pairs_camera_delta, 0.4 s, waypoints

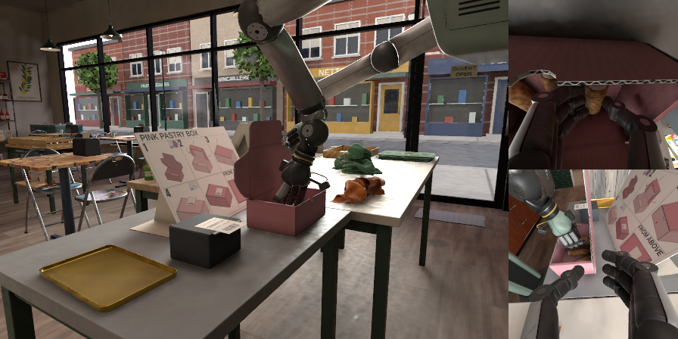R 140 -70 1153, -45 62 -64, -85 -7 53, 27, tips 0 -23 145, 23 22 146, 0 22 146, -23 22 146. L 77 114 945, -35 91 22, -52 0 -85, 22, tips 0 22 144, 23 -18 146, 0 -18 146, -23 -12 146. Base. Camera 1115, -1 -99 -17

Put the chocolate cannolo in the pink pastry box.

R: position x=+1 y=-1 z=+0 grip=+1 thumb thumb_x=+0 thumb_y=+0 thumb_z=+0 index index_x=+0 index_y=+0 index_z=+0 middle middle_x=+0 middle_y=+0 middle_z=+0 ring ring_x=+0 ring_y=+0 ring_z=+0 | L: position x=+1 y=+8 z=+2 rotation rx=+0.2 ry=+0.0 rz=+0.1 grip=-15 thumb thumb_x=+0 thumb_y=-13 thumb_z=-5 index index_x=+0 index_y=+10 index_z=-2 middle middle_x=+0 middle_y=+8 middle_z=-2 ring ring_x=+0 ring_y=+3 ring_z=-1
